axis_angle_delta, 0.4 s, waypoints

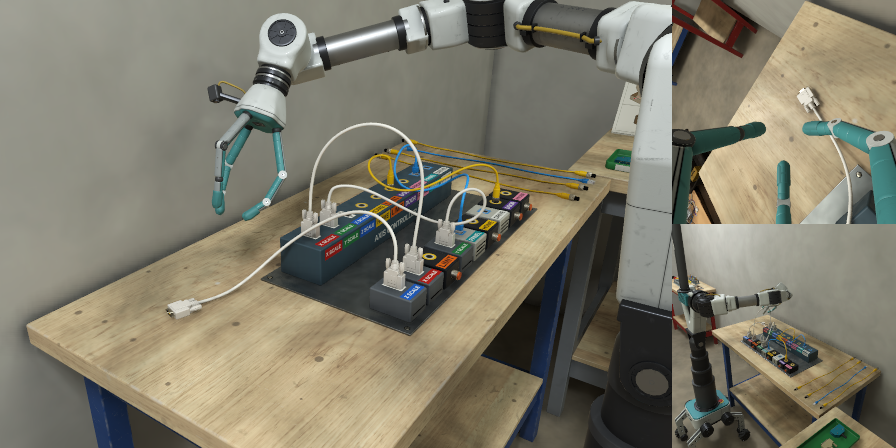R 626 60 163, -7 61 -79, 8 -78 -62, 47, tips 0 -30 199, 26 15 200, -26 15 200. Base. Camera -17 684 532, 52 -75 -41, -82 -57 0

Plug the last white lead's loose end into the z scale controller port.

position: 1.9 2.9 -11.2; rotation: 0.40 -0.04 -0.92 24.8; gripper: 4.6; thumb: 0.0 0.0 0.0; index: 0.0 0.0 -0.1; middle: 0.0 0.0 0.0
base: 0.0 0.0 0.0
